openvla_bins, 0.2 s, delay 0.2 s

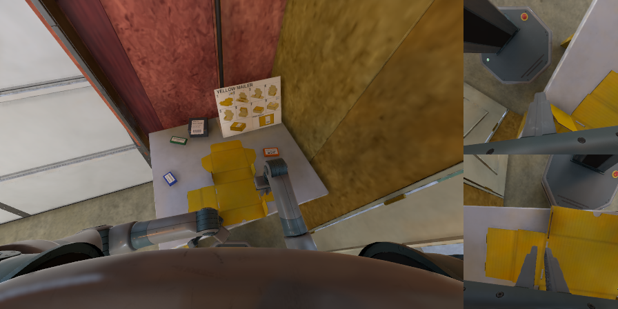R 163 191 859, 0 54 84, -98 18 -11, 15. L -60 350 770, 7 53 85, -80 -48 36, 0. Base. Head 0 57. Camera 894, 0 -54 -84

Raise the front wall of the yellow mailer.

96 119 142 127 128 128 190 130 127 131 129 141 148 0 128 128 128 128 128
